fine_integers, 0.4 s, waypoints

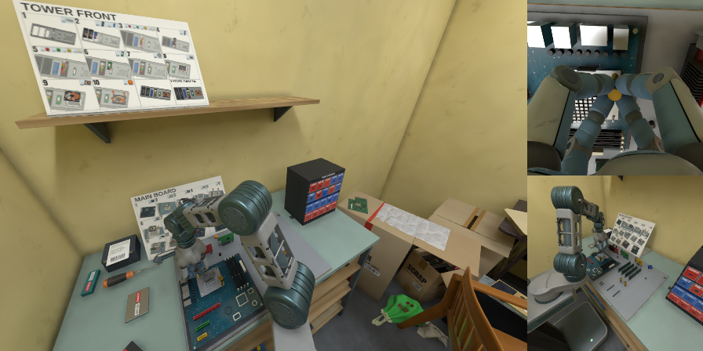R 518 137 83, 0 -1 -100, 74 -68 1, 9, tips 0 -14 156, 14 0 157, 0 14 157, -15 0 157. Base. Camera 20 119 739, 76 -44 -48, -50 -87 0
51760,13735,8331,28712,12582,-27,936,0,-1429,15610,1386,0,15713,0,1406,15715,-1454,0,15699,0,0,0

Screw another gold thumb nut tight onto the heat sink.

51762,13711,8506,31282,-2307,-73,0,0,1009,13965,-2512,0,12515,0,-2489,12523,2391,0,12645,-3,0,-8
